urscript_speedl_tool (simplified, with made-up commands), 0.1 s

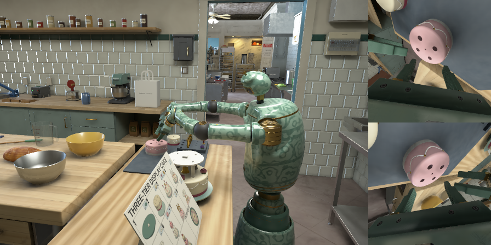R -160 509 1663, -43 65 -62, 50 -40 -77, 72. L -149 498 1555, -51 77 39, -7 42 -91, 67. Base. Camera 637, 0 26 97, 100 -1 0

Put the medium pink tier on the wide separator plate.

right: speedl(in_tool([0.008, -0.029, 0.003, -0.15, -0.13, -0.05]), a=5)
right: rq_move(89)
left: speedl(in_tool([0.006, 0.021, 0.025, 0.23, -0.15, 0.11]), a=5)
left: rq_move(100)
set_base([0.000, 0.000, 0.00])
